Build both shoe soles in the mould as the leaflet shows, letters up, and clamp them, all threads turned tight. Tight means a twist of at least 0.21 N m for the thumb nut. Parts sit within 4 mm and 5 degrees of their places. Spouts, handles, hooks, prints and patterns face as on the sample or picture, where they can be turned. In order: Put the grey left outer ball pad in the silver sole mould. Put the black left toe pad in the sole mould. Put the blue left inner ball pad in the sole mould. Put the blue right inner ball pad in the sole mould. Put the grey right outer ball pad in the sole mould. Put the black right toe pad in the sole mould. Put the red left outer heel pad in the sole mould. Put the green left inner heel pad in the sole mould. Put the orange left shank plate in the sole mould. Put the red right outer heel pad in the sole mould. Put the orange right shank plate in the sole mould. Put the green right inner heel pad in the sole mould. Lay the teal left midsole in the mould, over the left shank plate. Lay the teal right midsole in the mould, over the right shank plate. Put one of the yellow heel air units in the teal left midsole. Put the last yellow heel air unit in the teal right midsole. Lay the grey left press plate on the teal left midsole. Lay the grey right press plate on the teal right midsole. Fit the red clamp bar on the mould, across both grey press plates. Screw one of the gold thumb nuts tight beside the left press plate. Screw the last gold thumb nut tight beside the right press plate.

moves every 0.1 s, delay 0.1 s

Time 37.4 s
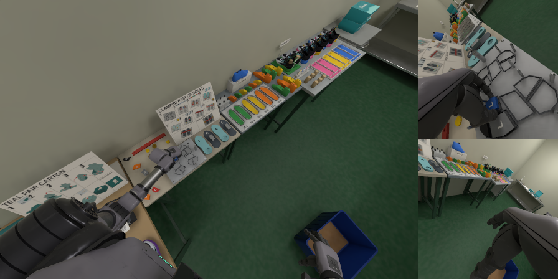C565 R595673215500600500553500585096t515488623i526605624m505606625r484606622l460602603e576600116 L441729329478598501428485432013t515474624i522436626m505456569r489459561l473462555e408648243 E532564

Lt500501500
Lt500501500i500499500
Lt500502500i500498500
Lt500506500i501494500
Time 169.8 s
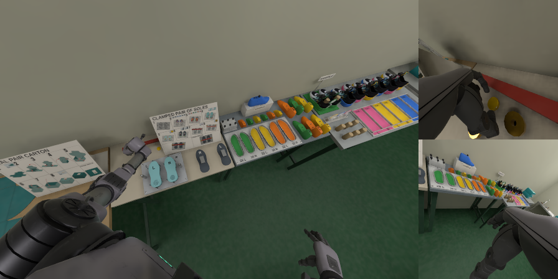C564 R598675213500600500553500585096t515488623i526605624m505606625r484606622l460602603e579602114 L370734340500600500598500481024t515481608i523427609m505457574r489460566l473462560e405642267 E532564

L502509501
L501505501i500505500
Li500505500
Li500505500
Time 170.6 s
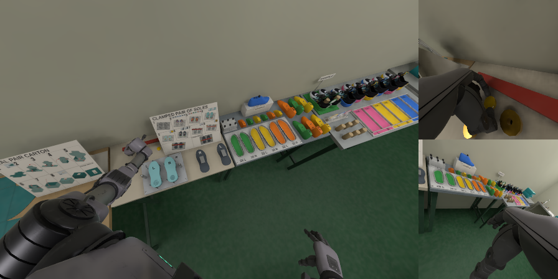C564 R598675213500600500553500585096t515488623i526605624m505606625r484606622l460602603e579602114 L370737341500600500598500481013t515475608i522437610m505457574r489460566l473462560e409643270 E532564

L500500499m500500497r500500497
L501495499t501495499i500505499m500500497r500500497l500500497
L503489496t500495499m500500497r500500497
L509479489501501500500t500494498i499506498m500500497r500500497l500500498
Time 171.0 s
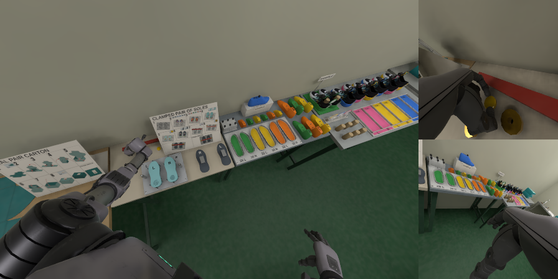C564 R598675213500600500553500585096t515488623i526605624m505606625r484606622l460602603e579602114 L370737341500600500598500481012t516474608i522437609m505456571r489460563l473462557e408643269 E532564

L515471480500502500500t500493498i499507497m500500497r500500497l500500498
L522467472500503499500t501492497i499508496m500500497r500499497l500500498
L526468468500503499500
L529472465500503499500m500500497r500499498l500499498
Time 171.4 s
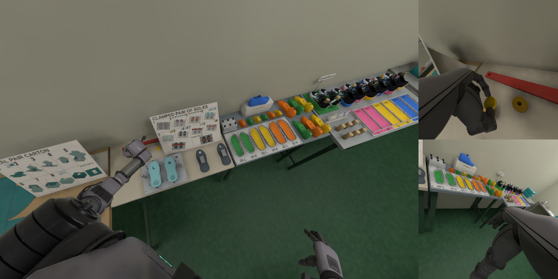C564 R598675213500600500553500585096t515488623i526605624m505606625r484606622l460602603e579602114 L376726334500600501598500479012t515474609i522438610m505456568r489460559l473462555e395641254 E532564

L530478463499503500500
L531486462499503500500m500500497r500499498l500499498
L532491460499503499500
L533497459500504499500
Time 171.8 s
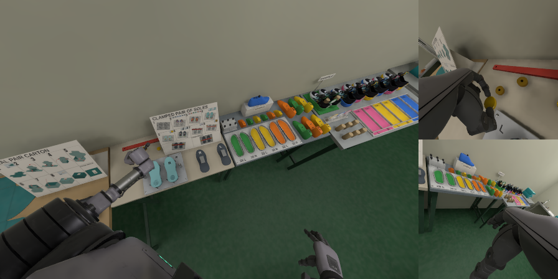C564 R598675213500600500553500585096t515488623i526605624m505606625r484606622l460602603e579602114 L389716317500600501597501474012t515474609i522438610m505456564r488458557l473461552e388638239 E532564

L533499460500504500500m500499499r500499499l500499499
L533501460500504500500
L532502461499503500500
L531504461499503499500
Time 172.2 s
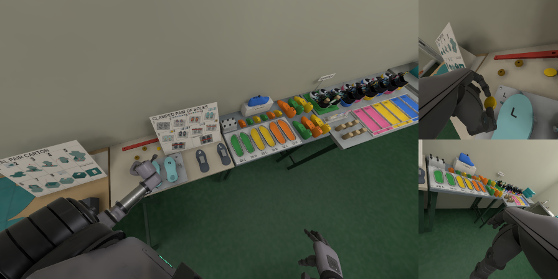C564 R598675213500600500553500585096t515488623i526605624m505606625r484606622l460602603e579602114 L403716301500600501595500469012t515474609i522438610m505455563r488457556l472460551e394641223 E532564

L530506463500503499500
L527511468500503500500
L521516475500502500500
L513516485
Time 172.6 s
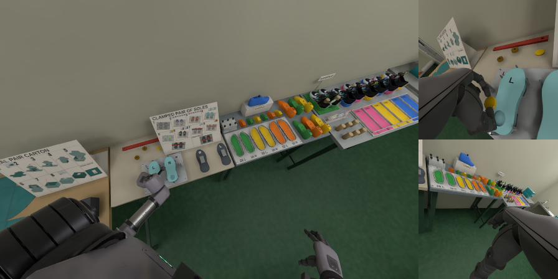C564 R598675213500600500553500585096t515488623i526605624m505606625r484606622l460602603e579602114 L414719286500600500594500465012t515474609i522438610m505455563r488457556l472460551e407643207 E532564

L506513492500501499500
L502508498
hold
hold
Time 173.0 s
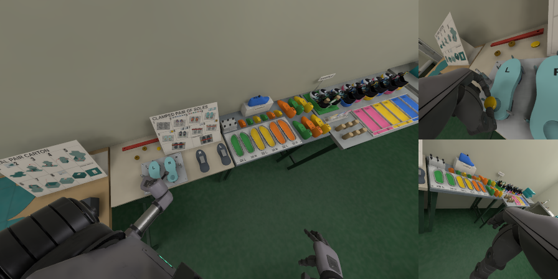C564 R598675213500600500553500585096t515488623i526605624m505606625r484606622l460602603e579602114 L417723283501600500593499464012t515474609i522438610m505455563r488457556l472460551e413643204 E532564

L499500500
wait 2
L500505501500500501500
L500510502
L500511502
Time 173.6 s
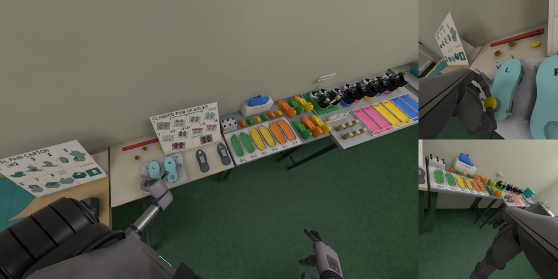C564 R598675213500600500553500585096t515488623i526605624m505606625r484606622l460602603e579602114 L417724284500600500593500464012t515474609i522438610m505455563r488457556l472460551e413644204 E532564

L500508501
L500505500
L500504500
hold
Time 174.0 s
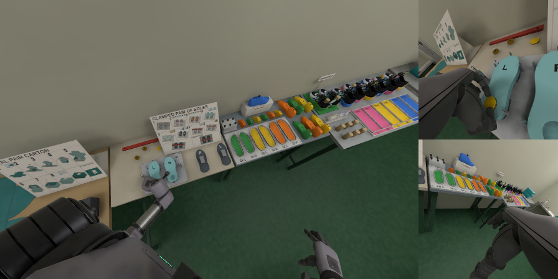C564 R598675213500600500553500585096t515488623i526605624m505606625r484606622l460602603e579602114 L417728284500600500593500464012t515474609i522438610m505455563r488457556l472460551e414645206 E532564

L500501500
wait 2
Lt501496498i500504498
Lt500501500i500501500
Li500499500
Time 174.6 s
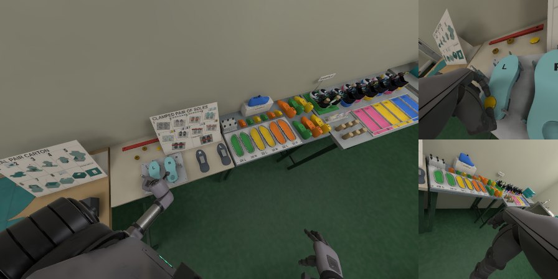C564 R598675213500600500553500585096t515488623i526605624m505606625r484606622l460602603e579602114 L417728284500600500593500464012t515474609i522437610m505455563r488457556l472460551e414645206 E532564

hold
Lt500502500i500498500
L500500500i500497500
Lt500506500i501493500m500500501r500500501
Lt500509500i501488500m500501505r500502505l500501504
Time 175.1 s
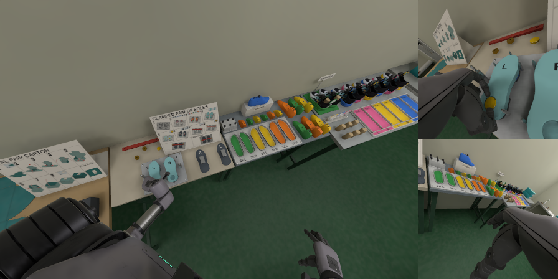C564 R598675213500600500553500585096t515488623i526605624m505606625r484606622l460602603e579602114 L417728284500600500593500464015t515476608i522436610m505455563r488457556l472460551e414645206 E532564

Lt501506500i501492500m500500506r500503506
Li501494500m500500506r500502507l500501505
L500497501t500499500m500500506r500501505l500501504
L500491503500501500500t500498500m500501505r500500504l500501504
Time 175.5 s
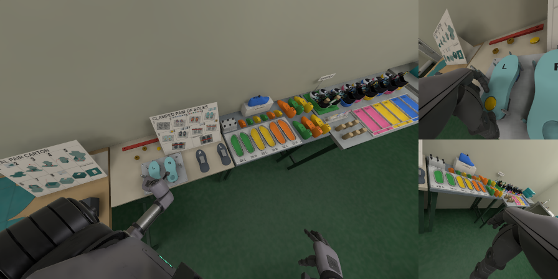C564 R598675213500600500553500585096t515488623i526605624m505606625r484606622l460602603e579602114 L417728284500600500593500464027t515483608i523426610m505456569r489460562l473461555e414645206 E532564

L499487510500504500500t500497500i500501500
L497485522500509500500t500498500i500502500m500500502
L495488535500514500500r500500501
L494493544500518500500
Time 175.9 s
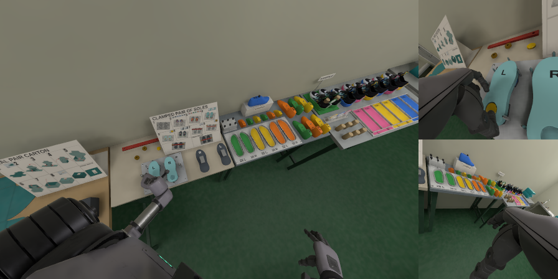C564 R598675213500600500553500585096t515488623i526605624m505606625r484606622l460602603e579602114 L416724288500600500591500459024t515481608i523426610m505457574r489460565l473462559e411644207 E532564

L493498549500520500500
L493499550500520500500
L493500550500520500500
L493499551501521500500
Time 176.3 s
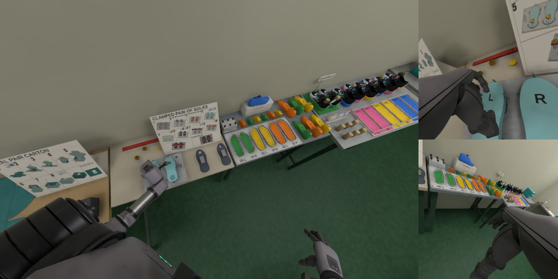C564 R598675213500600500553500585096t515488623i526605624m505606625r484606622l460602603e579602114 L413722307500600500577500436024t515480608i523427610m505456574r489460566l473462559e403645220 E532564

L493502551501521500500
L493508549500520500500
L493517548500519500500
L494525547501519500500
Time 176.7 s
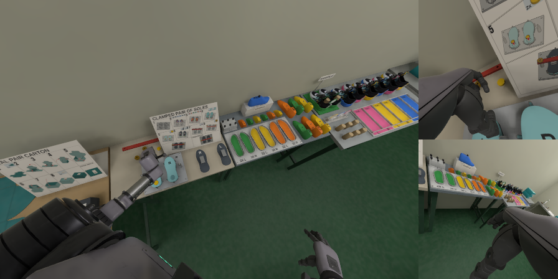C564 R598675213500600500553500585096t515488623i526605624m505606625r484606622l460602603e579602114 L411724328500600500555500417024t515480608i523427610m505456574r489460566l473462559e399645235 E532564

L495525539501516500500
L496520528500512500500
L498513515500507500500
L499507506
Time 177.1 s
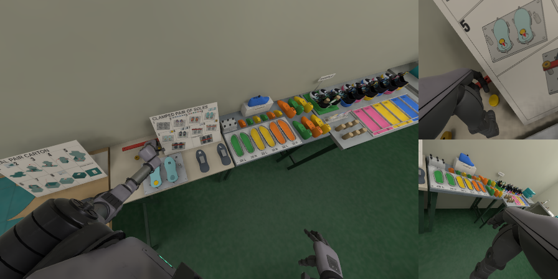C564 R598675213500600500553500585096t515488623i526605624m505606625r484606622l460602603e579602114 L408733344500600500535500406024t515480608i523427610m505456574r489460566l473462559e404646250 E532564

hold
hold
hold
L500505499t500497500i500503500
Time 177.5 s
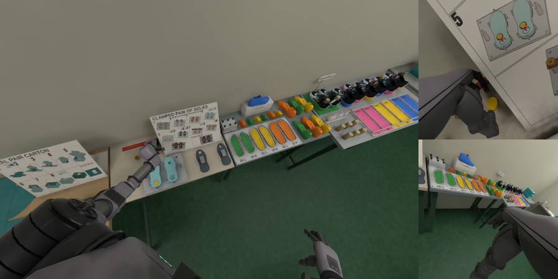C564 R598675213500600500553500585096t515488623i526605624m505606625r484606622l460602603e579602114 L408734346500600500533500405024t515480608i523427610m505456574r489460566l473462559e405647252 E532564

L500510499t500496500i499505500
L501509500t500496500
L501505500t500497500i499505500
Li499505500
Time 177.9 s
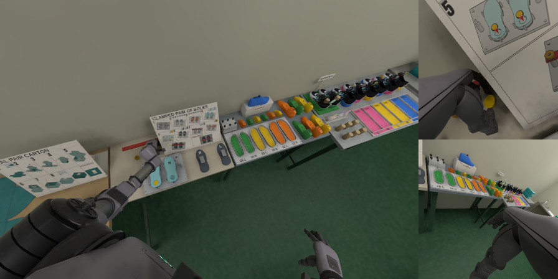C564 R598675213500600500553500585096t515488623i526605624m505606625r484606622l460602603e579602114 L408737345500600500533500406018t515477608i523431610m505456574r489460566l473462559e407647253 E532564

Lt500498500i499505500
Lt500498500i500505500
Lt500497500i500505500
Lt500500499i500501499
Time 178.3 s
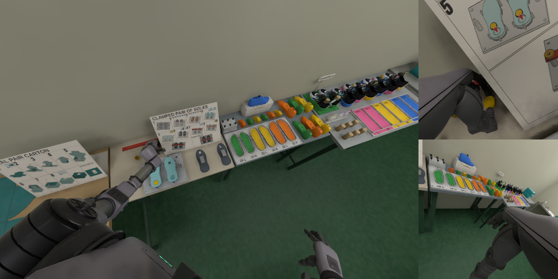C564 R598675213500600500553500585096t515488623i526605624m505606625r484606622l460602603e579602114 L408737346500600500533500406013t515475609i522436610m505456574r489460566l473462559e408647253 E532564

Lt501498498i500503498m500500498r500500499l500500499
Lt501497498m500500497r500500497l500500497
Lt501495499i500504499m500500497
L500498500i499505498m500500497r500500497
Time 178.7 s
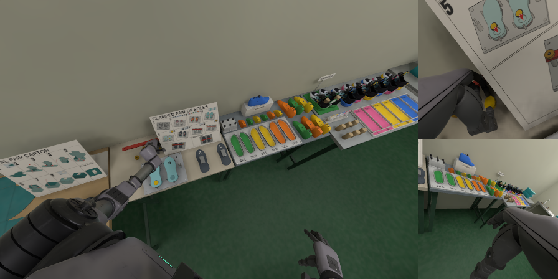C564 R598675213500600500553500585096t515488623i526605624m505606625r484606622l460602603e579602114 L408737346500600500533500406012t516474608i522437609m505456572r489460564l473462557e408647253 E532564

L500493500t500495499i499506498m500500497r500500497l500500498
L500484500t500493498i499508497m500500497l500500498
L500474500m500500497r500500497l500500498
L499467500t501492497m500500497r500500497l500499498
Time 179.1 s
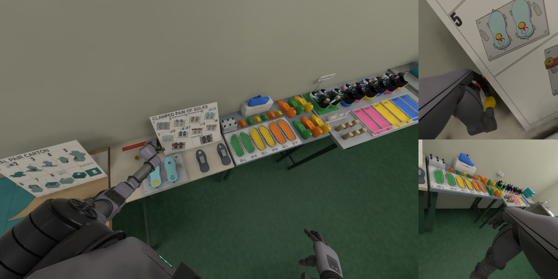C564 R598675213500600500553500585096t515488623i526605624m505606625r484606622l460602603e579602114 L408734346500600500533500406012t515474609i522437610m505456569r489460561l473462555e405647252 E532564

L499463500
L501462498m500500497r500499498l500499498
L504464494
L508470487500501500500
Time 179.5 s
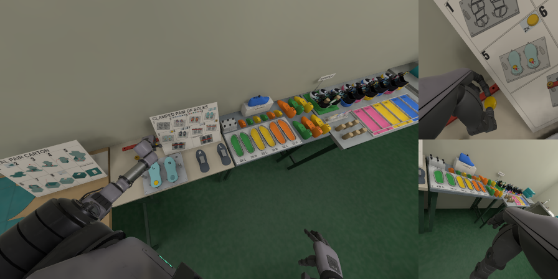C564 R598675213500600500553500585096t515488623i526605624m505606625r484606622l460602603e579602114 L408718345500600500533500406012t515474609i522437610m505456565r488459558l473461553e395642248 E532564

L514477479500502500500m500499498r500499499l500499499
L519486470500503500500
L523493463500505500500
L525498459500507500500r500499499l500499499
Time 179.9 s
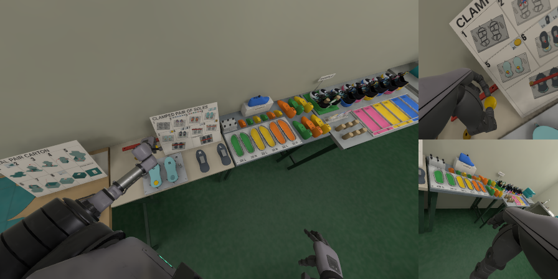C564 R598675213500600500553500585096t515488623i526605624m505606625r484606622l460602603e579602114 L414710335499600501530501405012t515474609i522437610m505455563r488458557l472460552e389639241 E532564

L526500457499509499500
L526503458499510499500
L527505457500512500500
L527511457500514500500
